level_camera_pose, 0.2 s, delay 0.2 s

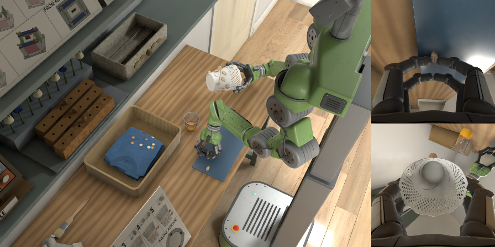R 273 1445 1432, -89 -14 -43, 36 35 -86, 112, tips 18 -64 147, 18 64 147, -18 64 147, -18 -62 147. L 144 1590 1069, -15 94 -31, 91 0 -42, 8, tips 19 13 131, 18 -11 131, -18 -8 130, -18 9 131. Base. Camera 1606, 2 78 62, 100 -3 0
R568861608411486457536535414112t500500500i500500500m500500500r500500500 L536898517485594469591500458008t500500500i500500500m500500500r500500500 B500500500

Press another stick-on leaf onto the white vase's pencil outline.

R568861608411486457536535414097t499527503i502457501m502458501r502536501 L536897517486594469591500458000t500495497i500508496m500506497r500494497
